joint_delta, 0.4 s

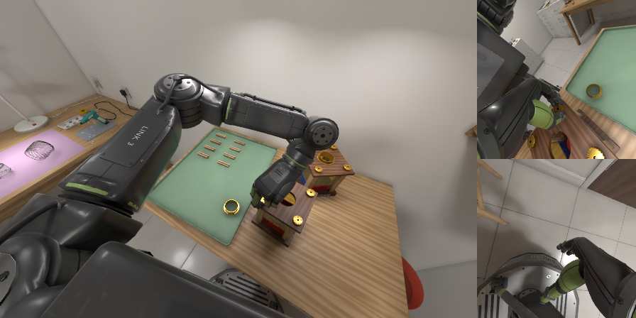R joints -35 13 -4 41 -92 9 -134, -63 -312 445, 37 52 -77, -37 -67 -64, 96, tips 15 -12 123, 21 106 124, 4 106 125, -13 107 122, -28 104 102. L joints 98 7 -100 93 126 -105 -130, 326 27 1016, 0 0 -100, 81 -58 -1, 14, tips 18 -32 124, 24 -60 125, 6 -63 125, -10 -40 58, -21 -40 53. Torso joints 457. Base. Head 19 48. Camera 95 24 1424, 63 22 -74, 32 -95 0

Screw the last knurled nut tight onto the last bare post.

R502498504496507502489500i500500500r500500500 L501489499500489488473486t498488496i499505498m499506498r499499498l500498498 B500500500
